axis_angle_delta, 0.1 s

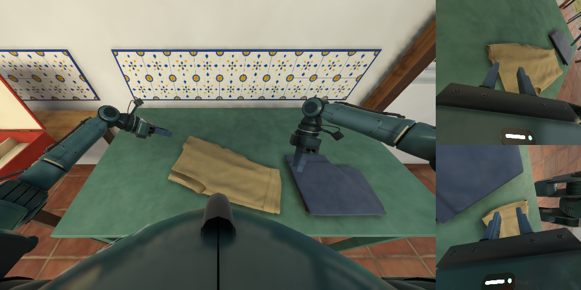R 415 -291 927, -48 10 -87, -85 16 49, 33. L 575 221 941, 28 -74 -62, -73 -58 36, 39. Base. Head 0 48. Camera 108 0 1381, 67 0 -74, 0 -100 0

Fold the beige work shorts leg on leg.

left position: -0.5 0.6 -0.3; rotation: 0.12 -0.72 -0.68 8.9; gripper: 4.4
base: 0.0 0.0 0.0
